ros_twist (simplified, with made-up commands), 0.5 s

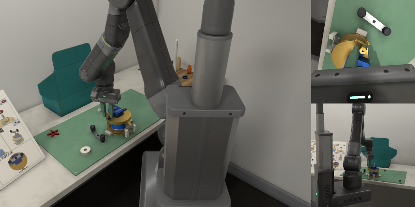R 343 286 91, 0 0 -100, 20 98 0, 21. Base. Camera -548 95 703, 85 -1 -53, 0 -100 2

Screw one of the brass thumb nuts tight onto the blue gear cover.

twist: {linear: {x: -0.001, y: -0.001, z: -0.001}, angular: {x: 0.00, y: 0.00, z: 2.10}}
gripper: {position: 0.021}
cmd_vel: {linear: {x: 0.000, y: 0.000}, angular: {z: 0.000}}
